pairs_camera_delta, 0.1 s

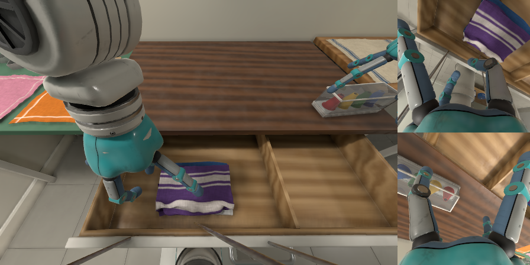R 389 -93 306, 0 56 83, -99 -14 9, 126, tips 0 -72 123, 97 0 108, 0 73 123, -96 0 109. L -94 79 225, -6 73 68, 25 -65 72, 24, tips 0 19 123, 96 0 108, 0 -19 123, -96 0 108. Base. Head -1 56. Camera 1158, 0 -56 -83

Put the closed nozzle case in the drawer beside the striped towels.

R: position x=+43 y=-25 z=+20 rotation rx=+0.0 ry=+7.6 rz=+11.2 grip=-1 thumb thumb_x=+0 thumb_y=+0 thumb_z=+0 index index_x=+0 index_y=+0 index_z=+0 middle middle_x=+0 middle_y=-1 middle_z=+0 ring ring_x=-1 ring_y=+0 ring_z=+0 | L: position x=+0 y=+0 z=+0 grip=+1 thumb thumb_x=+0 thumb_y=+0 thumb_z=+0 index index_x=+0 index_y=+0 index_z=+0 middle middle_x=+0 middle_y=+0 middle_z=+0 ring ring_x=+0 ring_y=+0 ring_z=+0 | base forward=+0 left=+0 turn_left=+0.0
